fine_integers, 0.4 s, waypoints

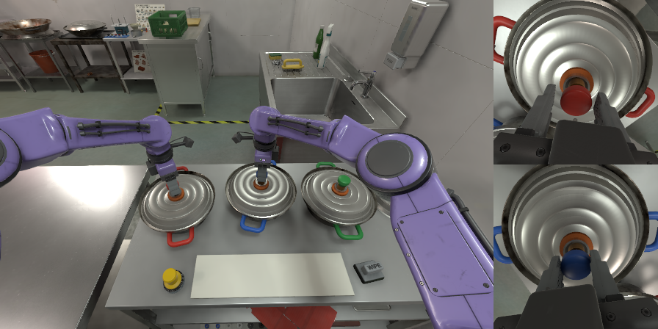R 630 -76 154, 0 0 -100, -99 17 0, 38. L 592 222 152, -1 0 -100, 89 46 -1, 54. Base. Camera 131 -3 682, 72 -3 -70, -4 -100 0
63009,-7598,15375,20202,-24046,49,3822,59157,22202,15212,-16236,-26864,94,5425,0,0,0

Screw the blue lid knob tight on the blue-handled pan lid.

63043,-7501,15360,18168,-25610,46,2845,59302,22285,15212,-14018,-28099,95,5425,2,0,3
